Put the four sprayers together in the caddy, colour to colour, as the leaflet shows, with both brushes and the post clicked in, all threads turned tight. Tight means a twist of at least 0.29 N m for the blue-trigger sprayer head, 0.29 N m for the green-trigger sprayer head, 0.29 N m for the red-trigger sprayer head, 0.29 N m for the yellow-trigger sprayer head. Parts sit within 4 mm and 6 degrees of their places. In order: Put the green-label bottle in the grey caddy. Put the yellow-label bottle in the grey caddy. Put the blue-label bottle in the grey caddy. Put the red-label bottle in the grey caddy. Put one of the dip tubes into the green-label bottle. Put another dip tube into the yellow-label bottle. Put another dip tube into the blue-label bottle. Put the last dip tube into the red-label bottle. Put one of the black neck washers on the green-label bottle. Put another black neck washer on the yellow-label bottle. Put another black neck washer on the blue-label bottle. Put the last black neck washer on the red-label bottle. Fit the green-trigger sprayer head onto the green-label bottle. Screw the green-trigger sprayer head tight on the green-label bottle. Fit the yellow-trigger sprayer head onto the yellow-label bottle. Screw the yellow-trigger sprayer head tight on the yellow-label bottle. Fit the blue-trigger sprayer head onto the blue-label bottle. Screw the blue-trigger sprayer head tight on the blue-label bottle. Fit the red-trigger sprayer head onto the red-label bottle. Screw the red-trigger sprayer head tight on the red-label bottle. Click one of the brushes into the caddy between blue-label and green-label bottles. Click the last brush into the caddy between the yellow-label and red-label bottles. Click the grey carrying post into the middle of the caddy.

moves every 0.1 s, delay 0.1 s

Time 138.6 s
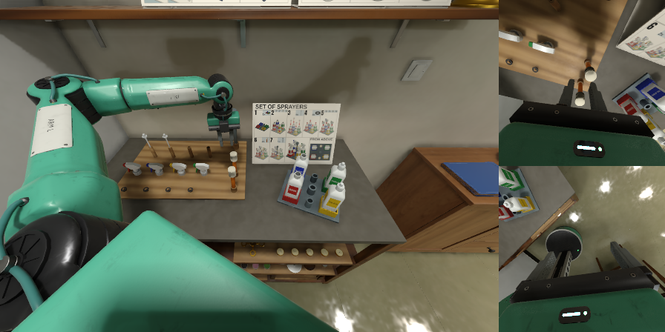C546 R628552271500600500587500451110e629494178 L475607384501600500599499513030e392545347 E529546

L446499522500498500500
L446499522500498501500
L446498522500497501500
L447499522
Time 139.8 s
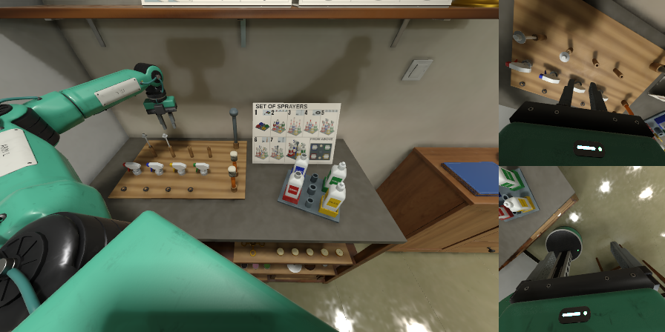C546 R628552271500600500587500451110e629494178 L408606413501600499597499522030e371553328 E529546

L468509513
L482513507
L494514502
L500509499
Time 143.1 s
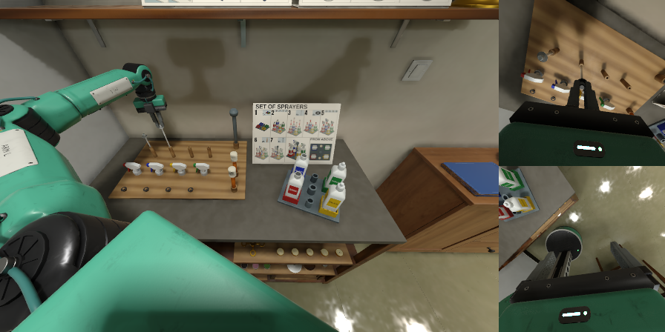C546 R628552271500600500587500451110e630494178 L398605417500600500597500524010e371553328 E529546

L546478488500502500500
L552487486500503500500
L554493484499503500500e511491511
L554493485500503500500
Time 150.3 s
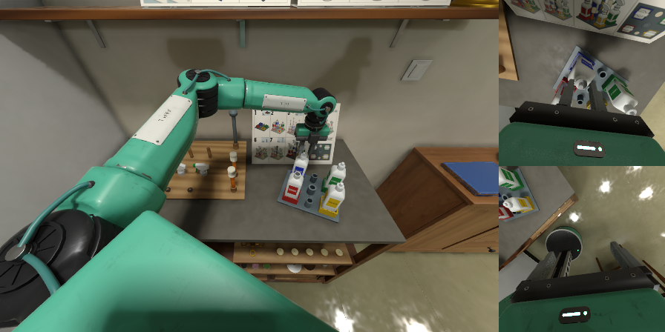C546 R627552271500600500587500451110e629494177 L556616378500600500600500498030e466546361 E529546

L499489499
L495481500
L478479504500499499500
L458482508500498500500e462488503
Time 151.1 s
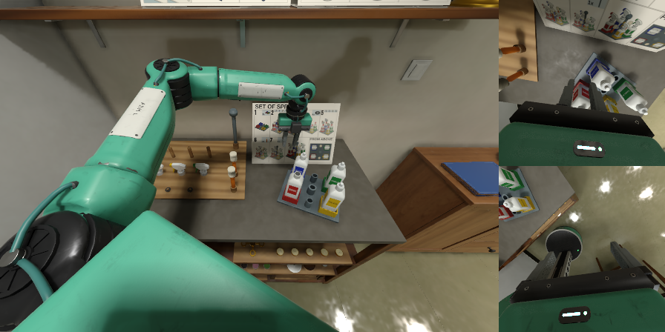C546 R627552271500600500587500451110e629494178 L537607383500600500600500501030e446540363 E529546

L442499512500498500500
L441499511500498501500e452501491
L441499511500497501500e455501489
L442498512499497500500e456503487
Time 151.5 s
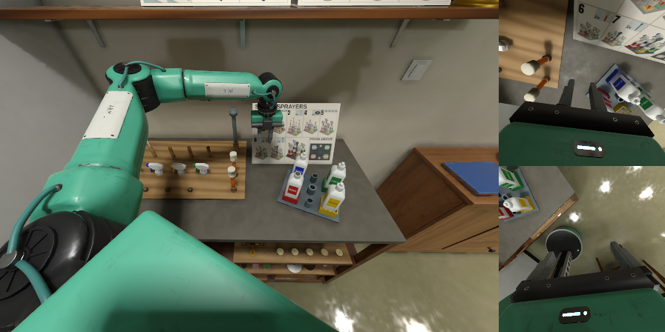C546 R627552271500600500587500451110e629494177 L513607388500600501600500504030e424541360 E529546

L441499512499498500500e456506485
L441499511500498500500e458505483
L441499511500497501500
L442498511
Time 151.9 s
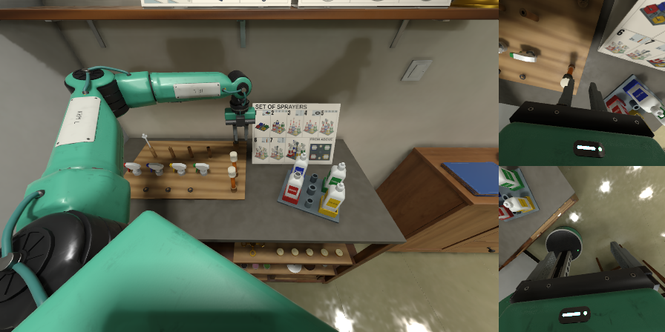C546 R628552271500600500587500451110e629494178 L488607393501600500600499508030e405543353 E529546

L441499511500498500500
L443499511500498500500
L442499512500497500500
L443498511500497500500
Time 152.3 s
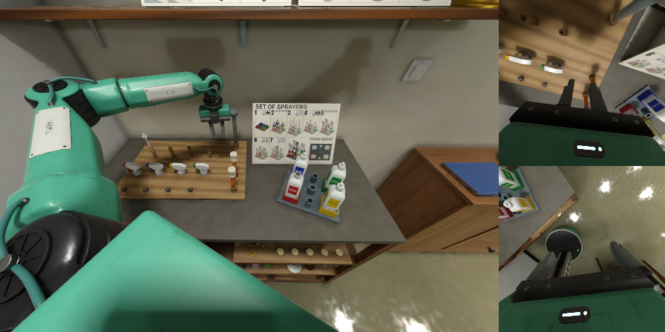C546 R628552271500600500587500451110e629494178 L464607398501600500599499511030e389547344 E529546

L442499511500497501500
L442499511500498501500e478505480
L442499511500498500500e480504480
L442498511500498500500
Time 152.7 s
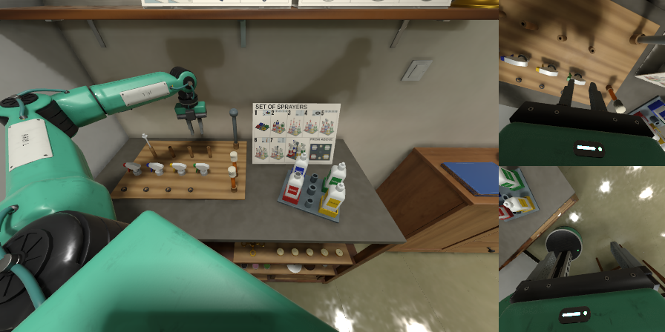C546 R628552271500600500587500451110e629494178 L440607404500600500599500515030e377551335 E529546

L442498511500497501500
L443498511
L443499511501498500500
L443498511501497500500
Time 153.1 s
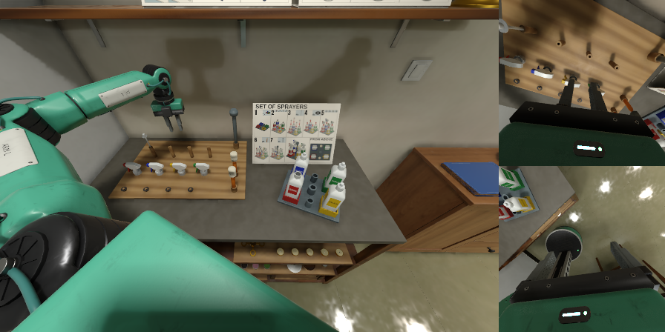C546 R628552271500600500587500451110e630494178 L416606409500600499598500518030e371553328 E529546

L443498511
L444498510500498501500
L446499510500498501500
L451500510500498500500
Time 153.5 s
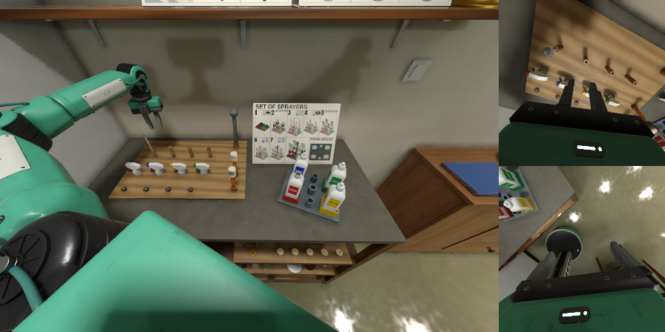C546 R628552271500600500587500451110e630494178 L392606414501600500598500521030e368555324 E529546

L458504508501498500500
L466509506501498501500
L481513503
L493513501
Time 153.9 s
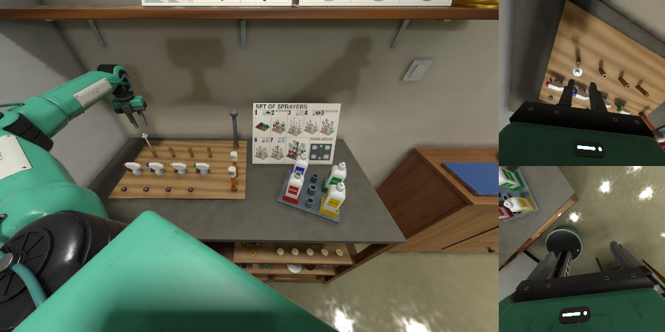C546 R628552271500600500587500451110e630494178 L374609418501600500597499524030e368555325 E529546

L500508499
L501503499
hold
hold
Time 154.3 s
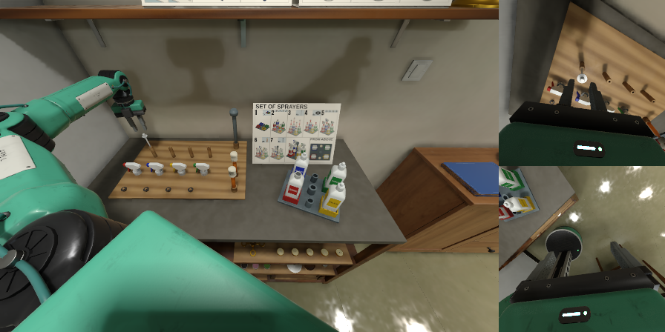C546 R628552271500600500587500451110e630494178 L372613418500600500597500524030e368556325 E529546

hold
hold
L501498498
L503498498
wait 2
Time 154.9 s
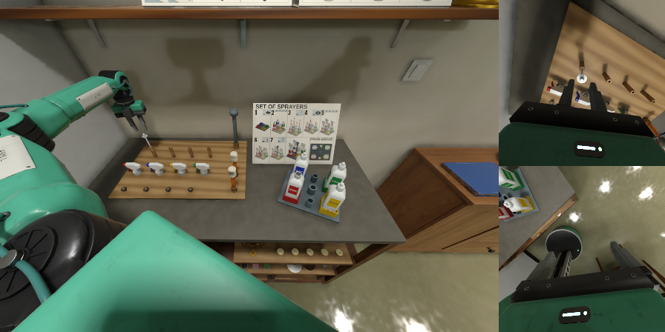C546 R628552271500600500587500451110e630494178 L372613418500600500597500524030e368556325 E529546

hold
L501507498
L501516497
L501518497
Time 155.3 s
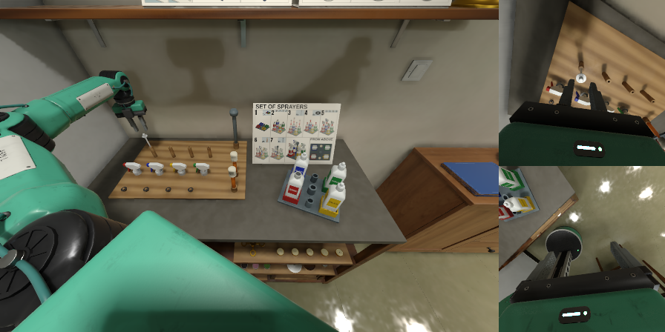C546 R628552271500600500587500451110e630494178 L373614418500600500597500524030e368556325 E529546

L500513498e503499502
L500506499e503498503
Le502498501
hold
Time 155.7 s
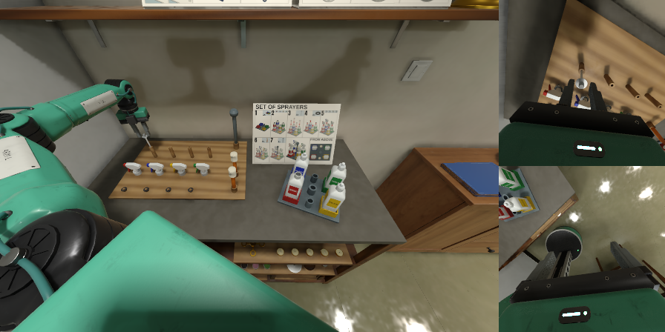C546 R628552271500600500587500451110e630494178 L373621418500600500597500524030e368556325 E529546

hold
hold
L501499499500500500471
hold
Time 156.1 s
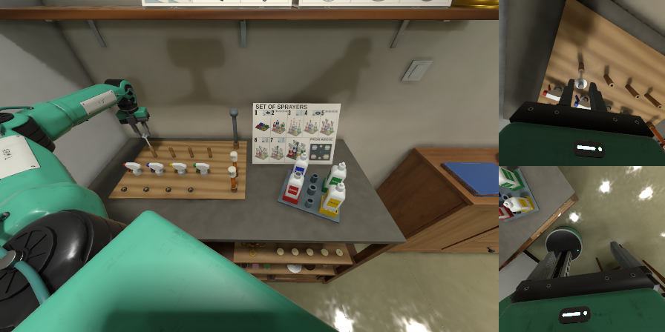C546 R628552271500600500587500451110e630494178 L373620418500600500597500524030e368556325 E529546

L501498498
L500498498
hold
hold
L501484499
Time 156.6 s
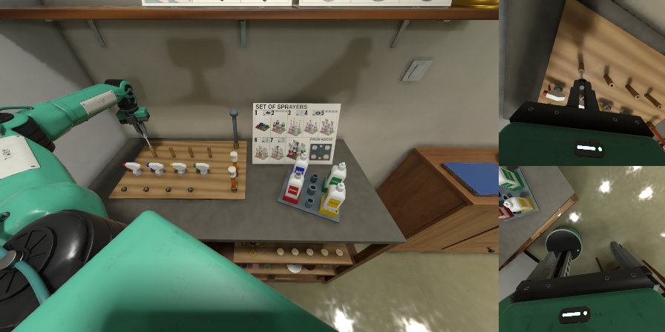C546 R628552271500600500587500451110e630494178 L373620418500600500597500524010e368556325 E529546

L501469499
L501455498
L503451496
L516455492500501500500
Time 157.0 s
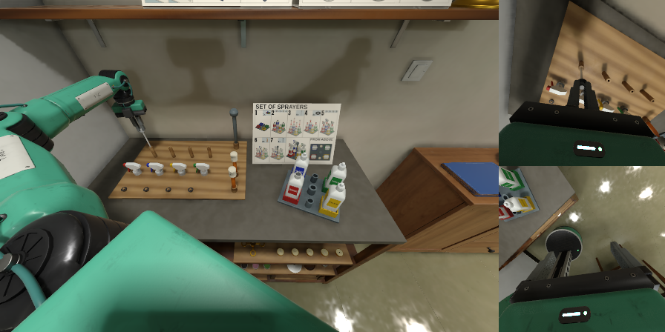C546 R628552271500600500587500451110e630494178 L373610418500600500597500524010e368555325 E529546

L533463486
L546475482499502500500
L552484479499502500500
L554489478500502500500
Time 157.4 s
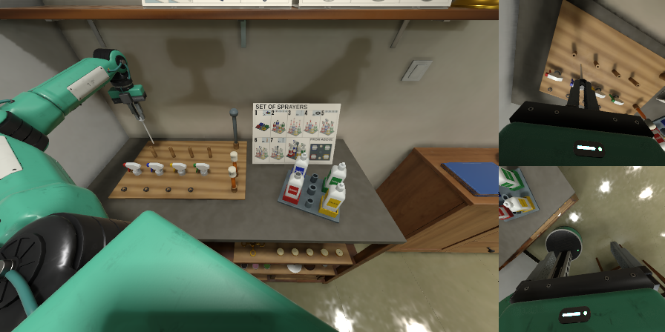C546 R628552271500600500587500451110e630494178 L384595414500600501597500522010e367554323 E529546

L555490477500502500500
L556490478499503499500
L555490478499503499500e507493507
L555490478e508490509
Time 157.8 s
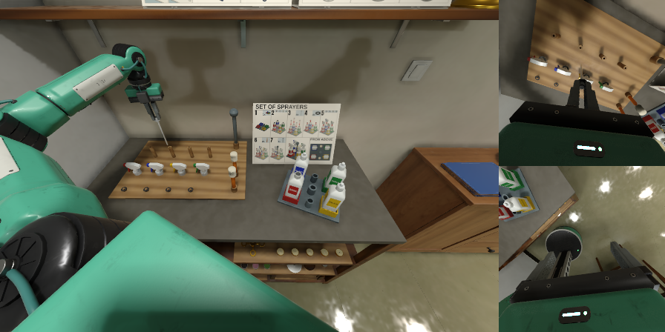C546 R628552271500600500587500451110e630494178 L407591405499600501598501519010e367554323 E529546

L555490478500502500500
L555491478500503500500
L555491478
L555490479499502499500
